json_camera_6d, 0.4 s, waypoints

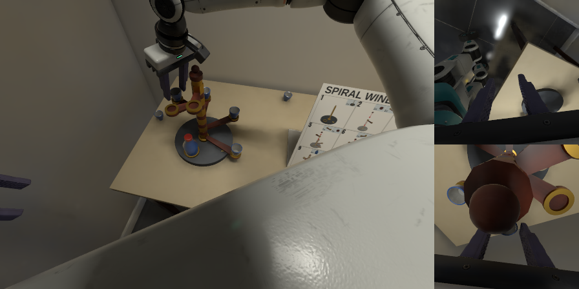R -140 -178 515, -22 35 91, -68 62 -40, 53. L -366 97 277, 27 43 86, -36 -78 50, 47. Base. Head -23 57. Camera 545, 0 -54 -84
{"right": {"position": [-0.140, -0.178, 0.515], "rotation": [0.701, 0.706, -0.104, -0.680, 0.617, -0.396], "gripper": 0.053}, "left": {"position": [-0.366, 0.097, 0.277], "rotation": [-0.890, 0.451, 0.060, -0.363, -0.783, 0.504], "gripper": 0.047}, "base": [0.000, 0.000, 0.000], "head": [-0.400, 1.000]}

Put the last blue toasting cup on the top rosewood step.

{"right": {"position": [-0.130, -0.189, 0.498], "rotation": [0.697, 0.710, -0.106, -0.685, 0.614, -0.393], "gripper": 0.053}, "left": {"position": [-0.356, 0.074, 0.316], "rotation": [-0.847, 0.530, 0.035, -0.450, -0.751, 0.483], "gripper": 0.047}, "base": [-0.001, 0.000, 0.000], "head": [-0.399, 1.000]}
